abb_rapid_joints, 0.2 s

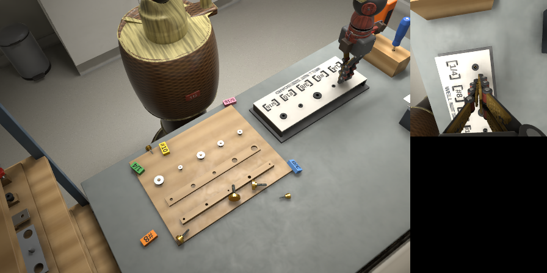R joints -44 32 19 86 0 42 133, 487 441 74, 0 0 -100, 100 1 0, 0. Torso joints 256. Base. Camera 1026 -256 891, -55 19 -81, 45 89 -9
MoveAbsJ [-43.9,32.1,19.2,86.4,0.3,42.0,133.2], vmax, fine, tool0;
g_MoveTo 0.0;
Set_torso [256.3];
Set_base [0.0,0.0,0.0];

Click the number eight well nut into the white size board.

MoveAbsJ [-41.9,30.8,20.5,88.7,0.1,40.0,131.4], vmax, fine, tool0;
Set_base [-0.2,0.0,0.0];
